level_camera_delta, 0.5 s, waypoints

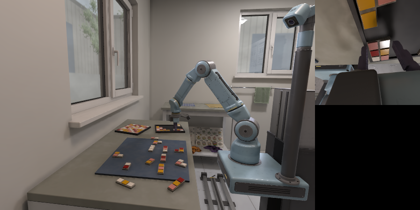R 137 357 1231, 2 100 -1, -3 1 100, 53. Base. Camera 386, 0 15 99, 100 -1 0

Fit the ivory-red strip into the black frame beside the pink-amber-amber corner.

R479466463500515500479 B500500500
